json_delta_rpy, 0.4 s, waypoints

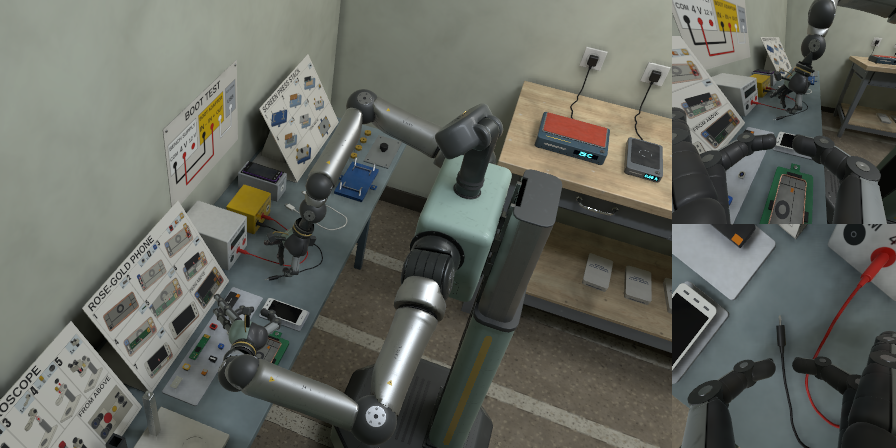R 507 59 38, 26 22 -94, 68 -73 2, 17, tips 0 -18 129, 23 100 131, 0 16 131, -23 102 129. L 451 343 190, 23 -95 -21, -97 -23 -2, 16, tips 0 18 129, 23 -102 129, 0 -16 131, -23 -102 129. Base. Camera -1 1288 1473, 21 -70 -68, -93 -36 9

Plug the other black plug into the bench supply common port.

{"right": {"position": {"x": 4.2, "y": 5.3, "z": -37.1}, "thumb": {"thumb_x": 0.0, "thumb_y": 0.2, "thumb_z": -0.1}, "index": {"index_x": 0.0, "index_y": 3.0, "index_z": -2.9}, "middle": {"middle_x": 0.0, "middle_y": 0.4, "middle_z": 0.4}, "ring": {"ring_x": 0.0, "ring_y": 0.4, "ring_z": -0.4}}, "left": {"position": {"x": 0.3, "y": 0.2, "z": -0.2}, "grip": 0.12, "thumb": {"thumb_x": 0.0, "thumb_y": 0.0, "thumb_z": -0.2}, "index": {"index_x": 0.0, "index_y": -0.3, "index_z": 0.1}, "middle": {"middle_x": 0.0, "middle_y": -0.3, "middle_z": 0.1}, "ring": {"ring_x": 0.0, "ring_y": -0.3, "ring_z": 0.1}}, "base": {"forward": 0.2, "left": -0.2, "turn_left": 0.0}}
